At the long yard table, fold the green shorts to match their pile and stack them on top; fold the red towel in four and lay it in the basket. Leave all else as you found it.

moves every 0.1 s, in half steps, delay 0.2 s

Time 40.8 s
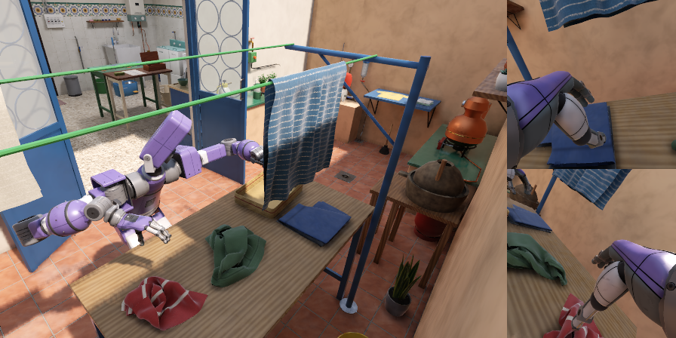C530 R417692452542591495590458489096t515488623i521606624m504606625r487607622e306687456 L542701552513584448414536536060t515491624i521416625m504416625r487415622e473689645

L486538460506504519500e529538458
L482530451507506516500e531530453
L479522444508508514500e530520451
L475516441512510512500e532508446
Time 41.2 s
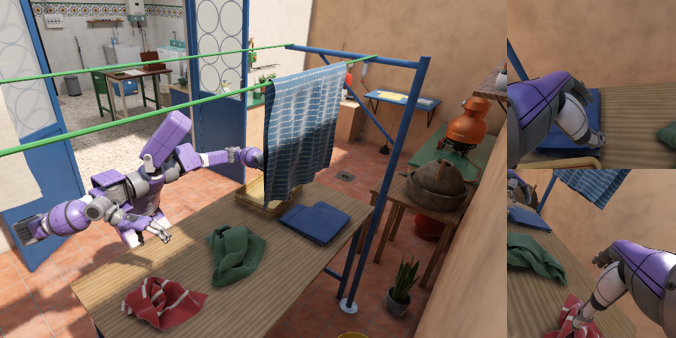C530 R417692452542591495590458489096t515488623i521606624m504606625r487607622e306687456 L540710545499587451410521538060t515491624i521416625m504416625r487415622e478699639

L472506438515512509500e532498444
L471500441516512506500e530492445
L470494443516512502500e526486446
L471488450517510499500e524478447
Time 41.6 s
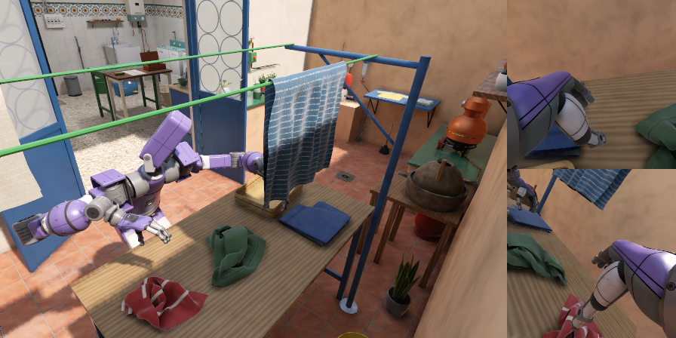C530 R417692452542591495590458489096t515488623i521606624m504606625r487607622e306687456 L534713533489591460412509546060t515491624i521416625m504416625r487415622e485701627

L473482455519508498500e521472449
L476482461518508496500e518470452
L477480464517508494500e514466454
L479478472516506493500e511464457
